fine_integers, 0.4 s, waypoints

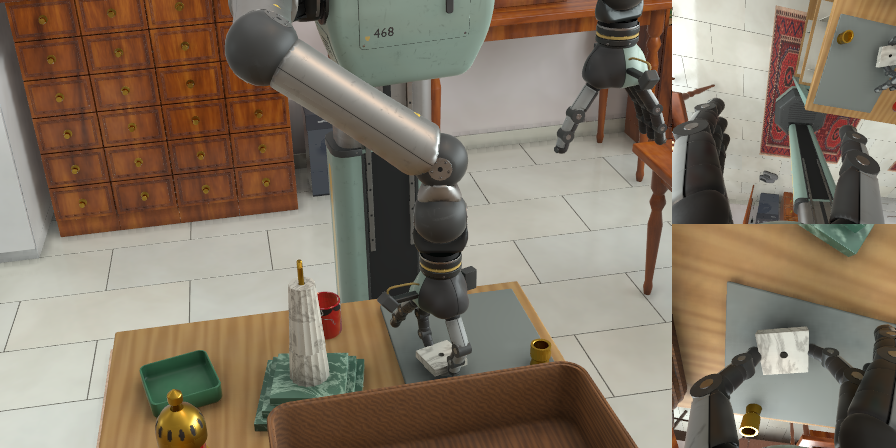R 543 -96 37, 0 0 -100, -98 -22 0, 49, tips 0 -34 144, 23 98 133, 0 33 146, -23 97 134. L 438 209 298, 0 0 -100, 0 -100 0, 126, tips 0 76 145, 23 -74 147, 0 -74 147, -23 -74 147. Base. Camera 1589 -451 849, -87 17 -47, 23 97 -6
54340,-9646,3653,24512,-19581,-3,4927,0,-3444,14441,2303,9777,13292,0,3253,14591,-2303,9717,13365,43805,20937,29838,31398,7,-48,12610,0,7574,14486,2303,-7404,14655,0,-7404,14655,-2303,-7404,14655,0,0,0

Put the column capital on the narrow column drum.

54363,-9688,5095,24511,-19580,2,3410,0,-381,13457,2303,8785,13952,0,-1233,12703,-2303,8726,14018,43803,20943,29839,31414,6,-46,12610,0,7574,14486,2303,-7404,14655,0,-7404,14655,-2303,-7404,14655,-4,-1,-2
